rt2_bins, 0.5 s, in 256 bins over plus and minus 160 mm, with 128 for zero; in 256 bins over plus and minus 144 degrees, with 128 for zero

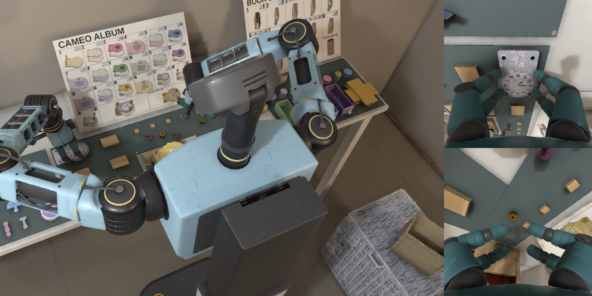R 476 -163 58, 18 -24 -95, 80 60 0, 26, tips 19 -21 109, 19 21 109, -19 21 109, -19 -21 109. L 505 262 28, 0 -21 -98, 100 0 0, 49, tips 19 32 131, 19 -32 131, -19 -31 131, -19 32 131. Base. Camera -371 351 1204, 48 -36 -80, -46 -88 12

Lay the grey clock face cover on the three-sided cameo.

0 129 127 128 128 128 129 197 128 128 128 128 128 128 128 128 128 128 128 128 128 128 128 128 128 128 181 128 119 128 128 138 128 128 138 129 128 119 129 128 128 128
